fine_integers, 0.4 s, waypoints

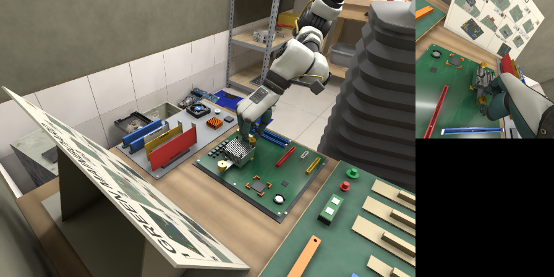R 326 -382 28, 0 2 -100, 78 -63 -1, 6, tips 12 32 124, 17 62 126, 6 45 63, -10 42 56, -22 42 51. Base. Camera 848 -298 441, -72 -29 -62, -38 92 1
32553,-38236,2836,-28262,-13423,-141,606,1151,3219,12362,1661,6189,12550,606,4461,6285,-1038,4230,5598,-2205,4195,5107,0,0,0

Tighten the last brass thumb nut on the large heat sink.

32446,-38297,2795,-31078,-3933,-45,0,2214,5399,11568,1937,3768,11561,606,4477,6283,-973,4181,5625,-2139,4116,5084,4,47,0
